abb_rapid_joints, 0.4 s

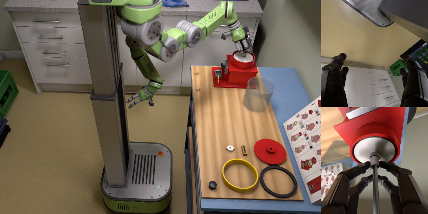R joints -51 37 34 25 -2 -99 8, 586 215 1051, 56 -16 -82, 27 96 0, 15, tips 18 -15 146, 18 17 146, -18 5 146, -18 -6 146. L joints -3 -42 42 26 147 64 -151, -2 258 611, -44 24 -87, -80 -55 25, 126, tips 18 74 147, 18 -74 147, -18 -74 147, -18 74 147. Torso joints 826. Base. Camera 177 -1135 1939, -2 71 -70, 100 4 1
T_ROB_R: MoveAbsJ [-50.9,37.5,33.7,25.3,-2.2,-98.8,7.6], vmax, fine, tool0;
T_ROB_R: g_MoveTo 15.1;
T_ROB_R: Set_thumb [18.2,-14.5,146.1];
T_ROB_R: Set_index [18.4,16.6,146.3];
T_ROB_R: Set_middle [-18.4,5.1,146.2];
T_ROB_R: Set_ring [-18.4,-5.8,146.1];
T_ROB_L: MoveAbsJ [-2.9,-42.1,42.4,26.1,147.1,64.1,-151.2], vmax, fine, tool0;
T_ROB_L: g_MoveTo 126.1;
T_ROB_L: Set_thumb [18.4,74.0,146.6];
T_ROB_L: Set_index [18.4,-74.1,146.5];
T_ROB_L: Set_middle [-18.4,-74.1,146.5];
T_ROB_L: Set_ring [-18.4,74.1,146.5];
Set_torso [825.7];
Set_base [0.0,0.0,0.0];

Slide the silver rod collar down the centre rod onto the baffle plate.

T_ROB_R: MoveAbsJ [-50.9,37.6,33.6,25.3,-2.2,-98.7,7.5], vmax, fine, tool0;
T_ROB_R: g_MoveTo 17.2;
T_ROB_R: Set_thumb [18.2,-15.5,146.1];
T_ROB_R: Set_index [18.4,18.4,146.4];
T_ROB_R: Set_middle [-18.4,6.9,146.3];
T_ROB_R: Set_ring [-18.4,-7.6,146.2];
T_ROB_L: MoveAbsJ [-3.0,-42.1,42.4,26.1,147.1,64.1,-151.2], vmax, fine, tool0;
